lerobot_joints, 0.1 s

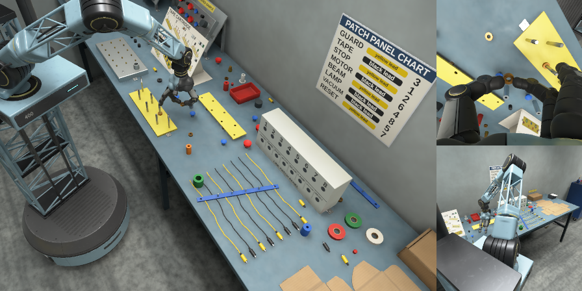R joints -21 53 41 106 -53 42 -106, 464 506 129, 1 1 -100, -95 -32 -2, 14, tips 0 -21 158, 30 100 173, 0 16 160, -30 100 173. Torso joints 672. Base. Camera 1233 -432 1228, -33 56 -76, 83 56 6
{"j1.pos": -20.8, "j2.pos": 52.5, "j3.pos": 41.4, "j4.pos": 106.4, "j5.pos": -52.8, "j6.pos": 41.6, "j7.pos": -105.7, "grip.pos": 9, "thumb_x.pos": 0.0, "thumb_y.pos": -20.7, "thumb_z.pos": 158.1, "index_x.pos": 30.3, "index_y.pos": 100.3, "index_z.pos": 173.4, "middle_x.pos": 0.0, "middle_y.pos": 16.1, "middle_z.pos": 160.4, "ring_x.pos": -30.3, "ring_y.pos": 100.3, "ring_z.pos": 173.4, "t1.pos": 672.5, "forward.pos": 0.0, "left.pos": 0.0, "turn_left.pos": 0.0}

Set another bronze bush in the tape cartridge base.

{"j1.pos": -21.1, "j2.pos": 49.7, "j3.pos": 42.9, "j4.pos": 114.1, "j5.pos": -55.6, "j6.pos": 39.1, "j7.pos": -108.4, "grip.pos": 0, "thumb_x.pos": 0.0, "thumb_y.pos": -17.2, "thumb_z.pos": 156.5, "index_x.pos": 30.3, "index_y.pos": 100.5, "index_z.pos": 173.4, "middle_x.pos": 0.0, "middle_y.pos": 11.4, "middle_z.pos": 158.0, "ring_x.pos": -30.3, "ring_y.pos": 100.5, "ring_z.pos": 173.4, "t1.pos": 672.4, "forward.pos": 0.0, "left.pos": 0.0, "turn_left.pos": 0.0}
